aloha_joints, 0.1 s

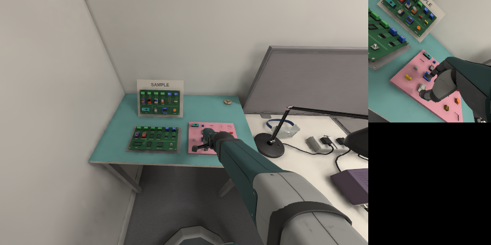R joints -85 20 109 13 5, 89 571 50, -5 3 -100, 15 99 2, 22, tips 15 21 124, 15 72 126, 6 43 74. Torso joints 477. Base. Head 83 49. Camera -51 250 605, 7 65 -76, 99 -11 0
[-1.488, 0.348, 1.896, 0.226, 0.086, 0.23, 0.015, 0.021, 0.124, 0.015, 0.072, 0.126, 0.006, 0.043, 0.074, 0.477, 0.000, 0.000, 0.000, 1.456, 0.861]

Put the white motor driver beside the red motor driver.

[-1.485, 0.359, 1.898, 0.217, 0.084, 0.23, 0.015, 0.021, 0.124, 0.015, 0.072, 0.126, 0.006, 0.044, 0.074, 0.477, 0.000, 0.000, 0.000, 1.458, 0.862]
